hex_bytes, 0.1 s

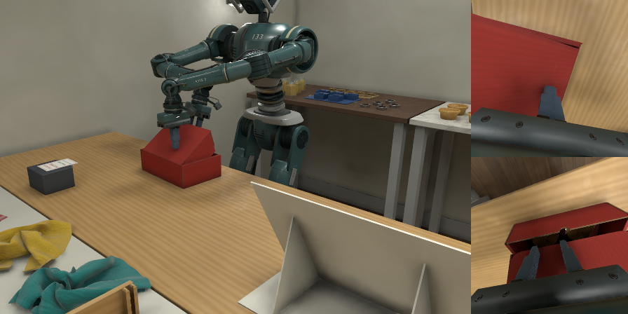R -174 457 1618, -24 94 -23, 68 0 -73, 40. L -219 455 1472, 1 100 -1, -73 0 -68, 0. Base. Camera 586, 0 32 95, 100 1 0

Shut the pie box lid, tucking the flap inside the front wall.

7EE80484B7FD7C47FFA2C8017FE807800800800FF1800800800
